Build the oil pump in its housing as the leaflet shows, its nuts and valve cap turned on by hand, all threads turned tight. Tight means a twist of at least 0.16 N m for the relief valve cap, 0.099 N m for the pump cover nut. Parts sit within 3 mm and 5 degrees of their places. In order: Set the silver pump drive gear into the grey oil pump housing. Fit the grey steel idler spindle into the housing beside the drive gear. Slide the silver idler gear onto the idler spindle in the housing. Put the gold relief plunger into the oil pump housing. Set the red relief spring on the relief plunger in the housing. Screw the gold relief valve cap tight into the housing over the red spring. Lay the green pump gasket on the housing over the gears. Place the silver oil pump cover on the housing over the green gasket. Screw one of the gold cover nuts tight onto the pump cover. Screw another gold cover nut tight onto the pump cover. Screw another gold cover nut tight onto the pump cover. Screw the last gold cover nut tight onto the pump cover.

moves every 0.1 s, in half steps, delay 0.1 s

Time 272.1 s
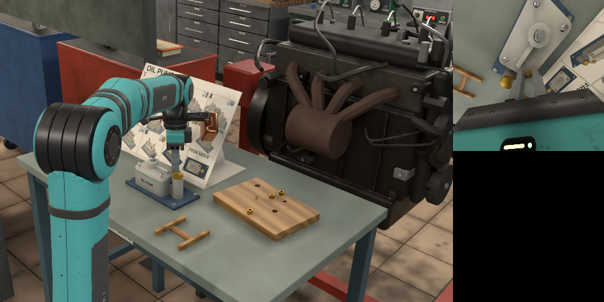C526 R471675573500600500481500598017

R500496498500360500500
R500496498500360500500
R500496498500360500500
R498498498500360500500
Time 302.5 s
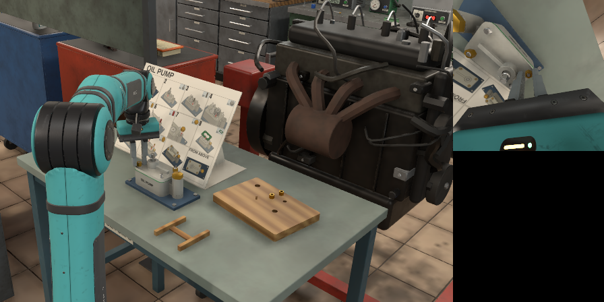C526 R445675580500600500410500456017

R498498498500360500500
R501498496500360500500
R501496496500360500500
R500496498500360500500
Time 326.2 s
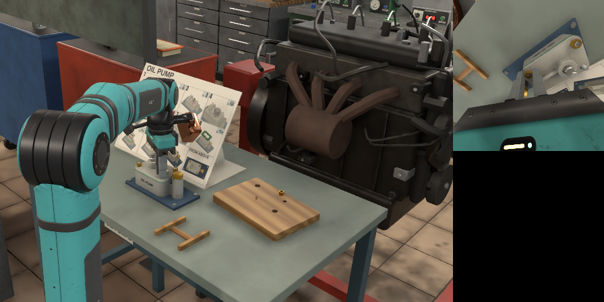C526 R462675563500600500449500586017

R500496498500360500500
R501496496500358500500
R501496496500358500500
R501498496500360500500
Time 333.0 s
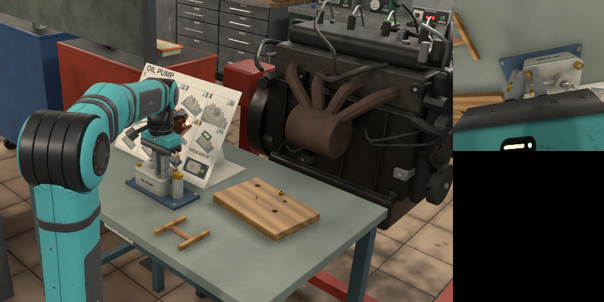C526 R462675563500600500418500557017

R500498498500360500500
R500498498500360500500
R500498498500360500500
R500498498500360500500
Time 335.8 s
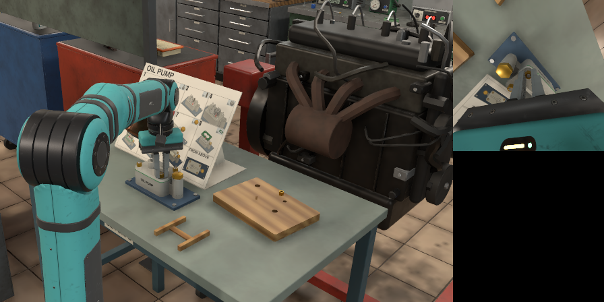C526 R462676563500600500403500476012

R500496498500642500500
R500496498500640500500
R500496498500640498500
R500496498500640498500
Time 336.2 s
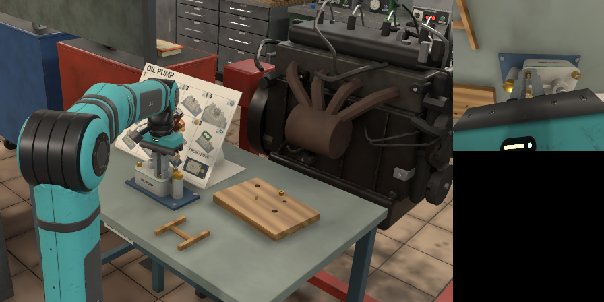C526 R462676563499600500417499556012

R500496498500640498500
R500496498500640500500
R500496498500640500500
R500496498500642500500
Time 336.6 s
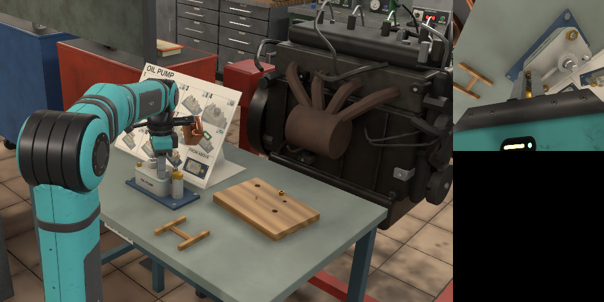C526 R462676563499600500486500599012

R500496498500642500500
R500496498500642500500
R500496498498640500500
R500496498498640500500
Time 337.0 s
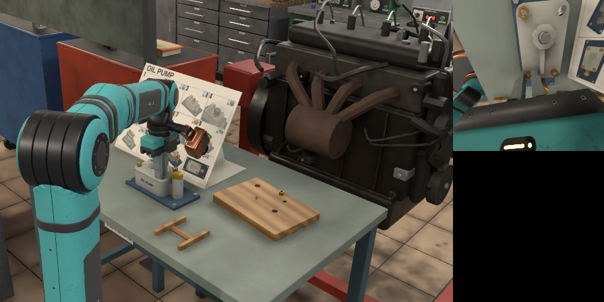C526 R462676563500600501564500577012

R500496498500640502500
R500496498500624502500
R501496496500582502500
hold
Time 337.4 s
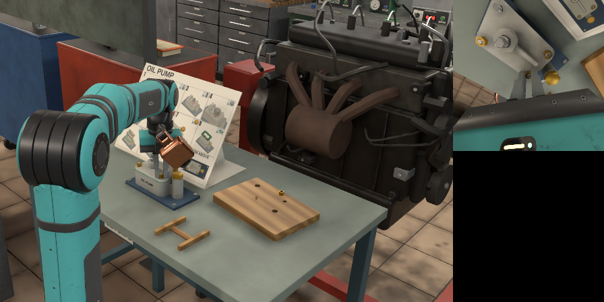C526 R462676563500600500600500510012

R501496496500510500500
hold
hold
R500496498500500500510
R500496498500500500505
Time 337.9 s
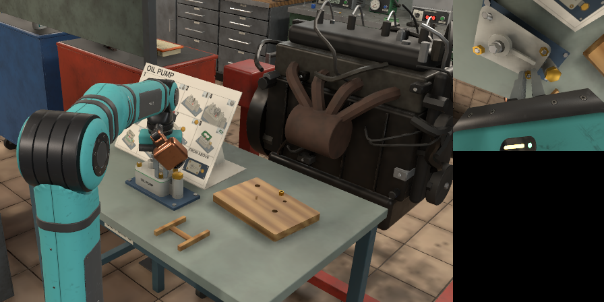C526 R462676563500600500600500500012

R500496498500496500500
R500498498500464500500
R501498496500422500500
R501498496500386500500
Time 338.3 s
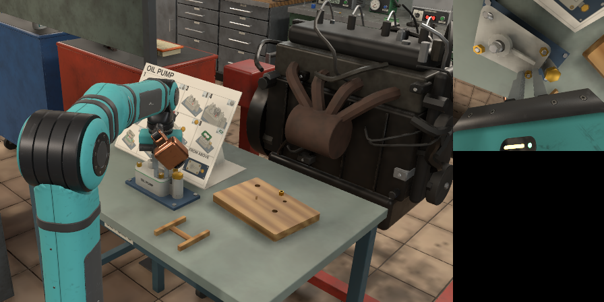C526 R462676563500600500600500505017

R498498498500372498500
R498498498500368498500
R498498498502368498500
R501498496502366500500
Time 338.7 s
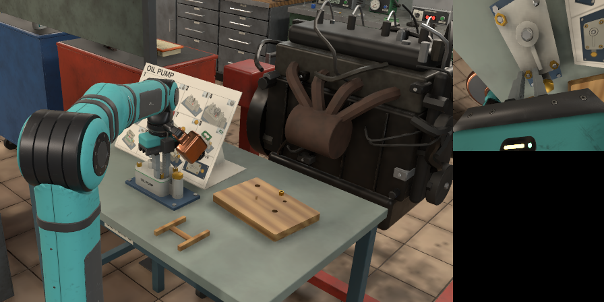C526 R462676563500600500574500568017

R501496496502366500500
R500496498500366500500
R500498498500368500500
R500498498500368500500
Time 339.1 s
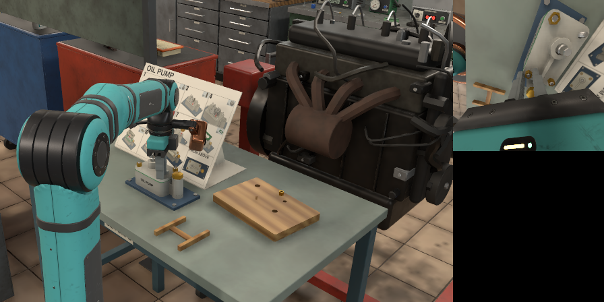C526 R462676563500600500504500600017

R500498498502368500500
R500496498502368500500
R500496498502368500500
R501498496500366500500
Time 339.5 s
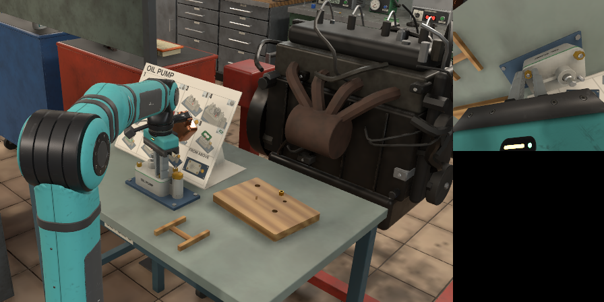C526 R462676563500600500432500573017

R501498496500370500500
R499498496500402500500
R500496498502446500483
R500496498502480500500
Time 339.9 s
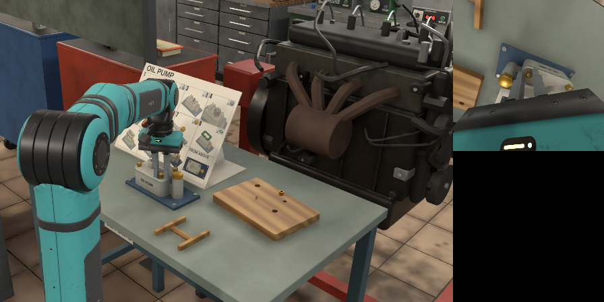C526 R462676563500600499400500508017

hold
hold
R500496498500504500500
R500496498500538500500
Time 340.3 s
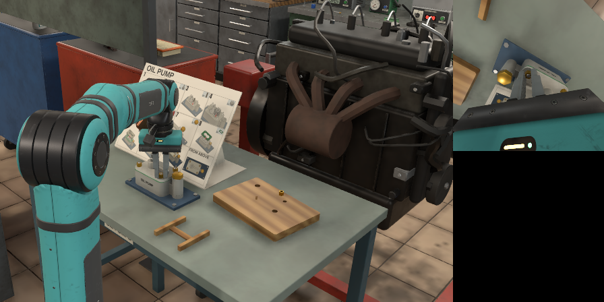C526 R462676563500600500400500499012

R500496498500584500500
R500498498500622500500
R500498498500638500500
R500498498500642500500
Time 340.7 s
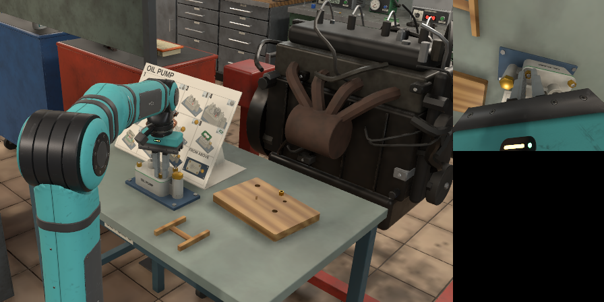C526 R462676563500600500407500536012

R500498498500642500500
R500498498500642500500
R500498498500642500500
R500498498500642500500
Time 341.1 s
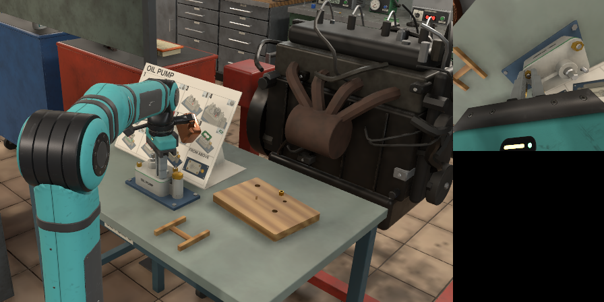C526 R462676563499600500465500594012

R500498498500642500500
R500498498500642500500
R500498498500642500500
R500498498498642500500
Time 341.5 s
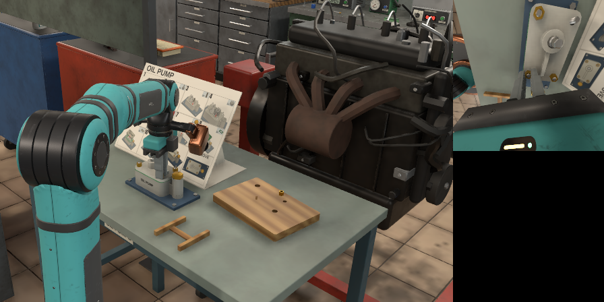C526 R462676563500600500546500589012

R500498498498638500500
R500498498500604500500
R500496498500560500500
hold
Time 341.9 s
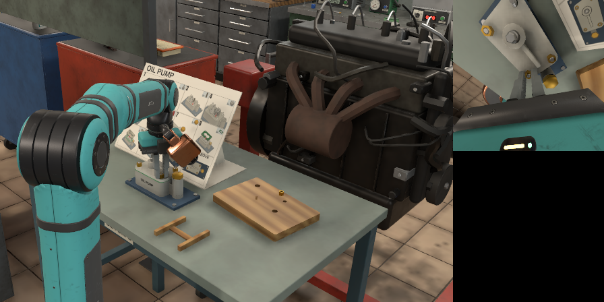C526 R462676563500600500595500530013

hold
hold
R500496498502500500510
R500496498502500500504
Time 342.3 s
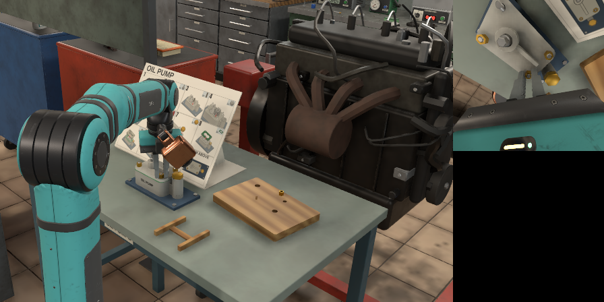C526 R462676563500600500598500521013

hold
hold
hold
R501488496
R501474496
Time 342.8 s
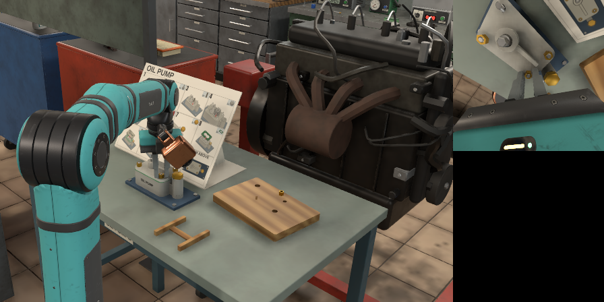C526 R462676563500600500598500521017

R503456496500498500500
R507444497500492500500
R529452498500472500500
R555468498500446500512
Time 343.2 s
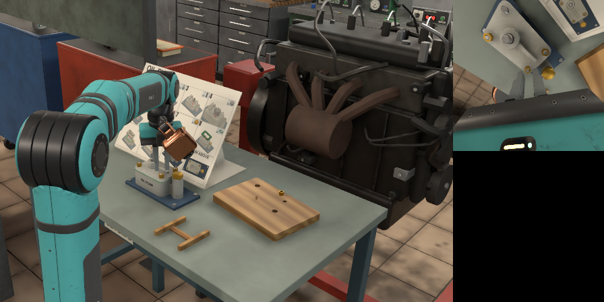C526 R463669563500600500597500524017

R583490499500420500500
R602504497500400500500
R612512497500390498500
R618514496500386498500
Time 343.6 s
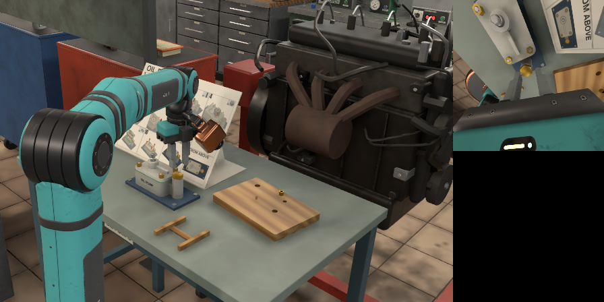C526 R477667563499600500576501565029

R618516496500386498500
R618516496500386498500
R618516496502384498500
R620518496502382498500
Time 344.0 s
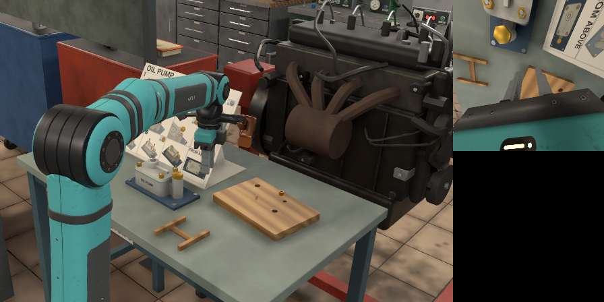C526 R497670563499600500519501598029

R622518496502382498500
R624518497500380498500
R624518497500380498500
R624516497500380498500
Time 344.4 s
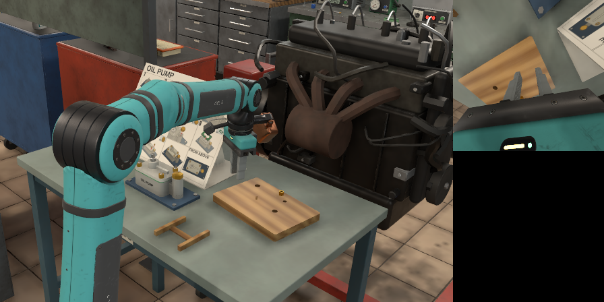C526 R517674563499600500451500587029

R622518496502380498500
R616520497502388498500
R604524498500398498500
R577526498500424498500
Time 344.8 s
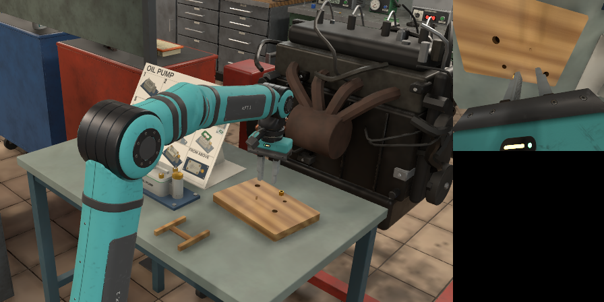C526 R538677563499600500407499536029

R549526497500450498500
R523518497500476500500
hold
hold
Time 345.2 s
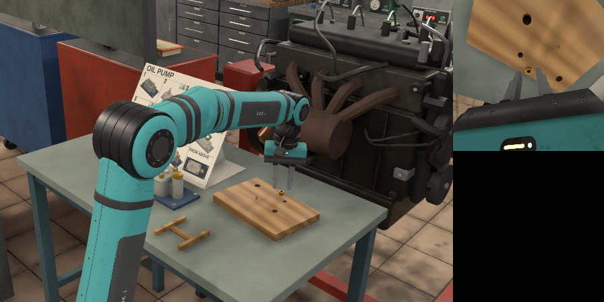C526 R546681563500600500400500508029

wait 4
R498498500
hold
hold
hold
R498506498
R498514498
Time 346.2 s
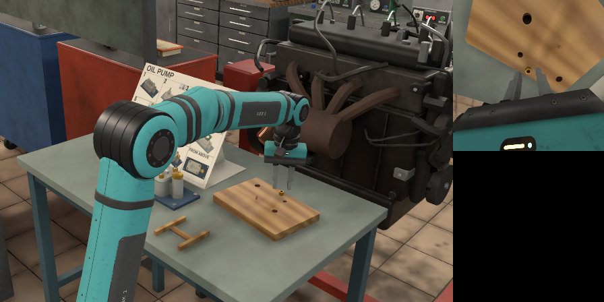C526 R546682563500600500400500508029

R498522498
R500522498
R500516498
hold
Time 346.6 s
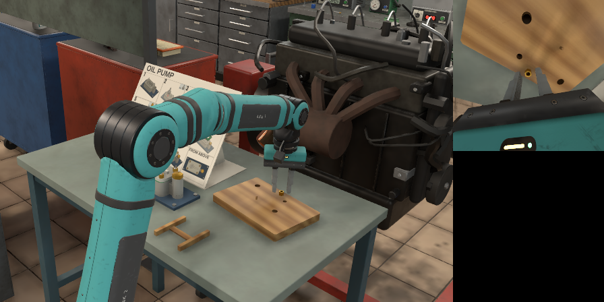C526 R546685563500600500400500508029

hold
R498498498500500500471
hold
hold
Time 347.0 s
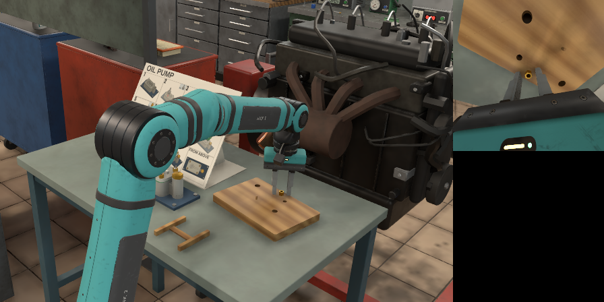C526 R546686563500600500400500508026

hold
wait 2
R500482498
R498466498
R492434497500496498500
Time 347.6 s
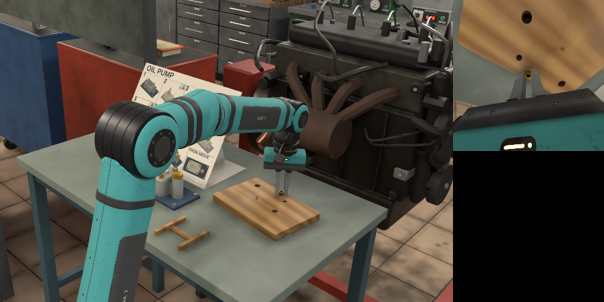C526 R546686563500600500400500507012

R481414495500486498500
R450406494500460500500
R416416493500430500500
R385440501500402500500
